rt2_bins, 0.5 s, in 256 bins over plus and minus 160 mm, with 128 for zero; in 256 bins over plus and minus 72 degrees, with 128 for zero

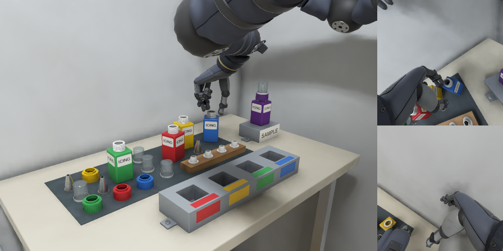R 681 -190 314, 0 0 -100, 100 0 0, 96, tips 15 -12 123, 21 106 124, 4 106 125, -13 107 122, -28 104 102. L 595 -156 110, 0 0 -100, -100 0 0, 40, tips 15 -19 124, 23 -74 125, 7 -74 125, -10 -40 66, -22 -39 59. Camera 21 504 374, 67 -66 -34, -70 -72 0

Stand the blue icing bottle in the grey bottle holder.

0 128 128 128 128 128 128 0 128 128 128 128 128 128 128 128 128 128 128 128 128 128 128 137 121 131 128 128 115 147 128 128 128 128 128 128 128 128 128 128 128 128 128 128 128
